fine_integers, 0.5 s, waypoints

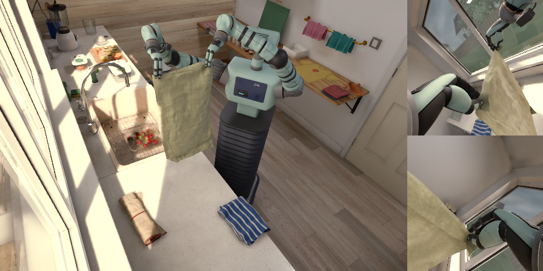R 592 -300 1487, 43 22 -88, 68 56 47, 0, tips 14 37 103, 19 47 105, 3 44 104. L 398 -154 1487, 26 -9 -96, -96 -9 -25, 0, tips 14 -37 103, 17 -48 105, 4 -44 104. Base. Camera 1442 237 2063, -70 -26 -67, -39 92 6
59221,-30044,148728,12211,24971,5678,0,1366,3731,10268,1865,4732,10515,321,4402,10404,39845,-15367,148713,-22092,20403,-3931,0,1394,-3660,10265,1716,-4810,10544,377,-4439,10359,0,0,0

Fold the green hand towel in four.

57412,-35944,147753,12641,24348,5139,0,1475,5225,9570,1690,3502,9986,377,4103,10267,37979,-21107,147760,-22067,22783,-6631,0,1479,-5050,9635,1661,-3416,9940,396,-4053,10162,1,-5,2
